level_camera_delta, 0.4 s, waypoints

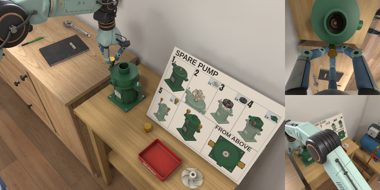R -133 669 778, 0 100 -1, -94 -1 -35, 23, tips 0 -19 145, 17 9 146, -18 11 145. Camera 1625, -1 75 66, 100 2 0

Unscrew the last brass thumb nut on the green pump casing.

R500499501500479500506t500496500i504502500m497501500
